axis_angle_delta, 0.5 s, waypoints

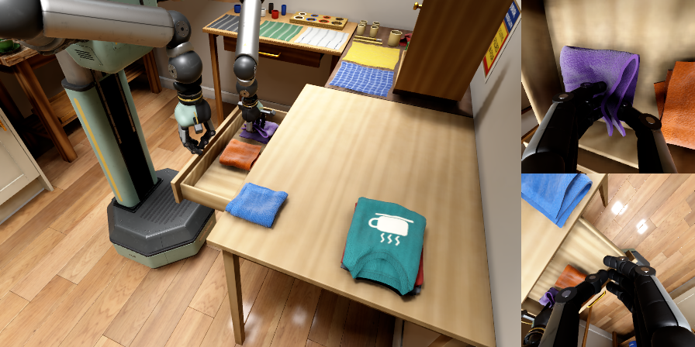R 482 -234 941, -1 0 -100, -71 -71 0, 0, tips 0 -8 144, 23 3 146, 0 6 148, -23 2 146. L 484 163 734, 0 29 -96, -6 -95 -29, 3, tips 0 10 145, 23 -11 146, 0 -11 147, -23 -11 146. Base. Camera 905 -811 1508, -27 66 -70, 92 38 1

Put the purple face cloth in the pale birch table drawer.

right position: 0.0 0.0 0.0; thumb: 0.0 0.2 0.0; index: 0.0 0.0 0.0; middle: 0.0 -0.4 -0.2; ring: 0.0 0.0 0.0
left position: -0.1 -0.3 -0.5; rotation: 0.66 0.73 0.18 0.3; gripper: 0.0; thumb: 0.0 0.1 0.0; index: 0.0 -0.1 0.0; middle: 0.0 0.3 -0.2; ring: 0.0 -0.1 0.0
base: 0.0 0.0 0.0
